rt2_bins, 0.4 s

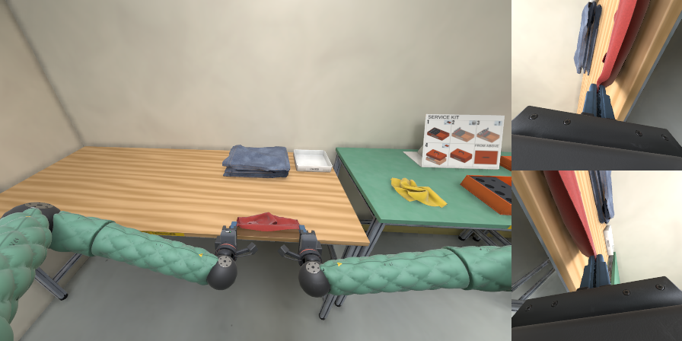R 644 -143 872, 98 0 -21, 21 0 98, 2. L 647 113 872, 98 -1 -22, -22 0 -98, 4. Base. Head 3 33. Camera 151 4 1455, 83 4 -55, 5 -100 0

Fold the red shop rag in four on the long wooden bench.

0 136 128 167 128 165 126 255 136 128 167 128 166 128 255 128 128 128 128 128
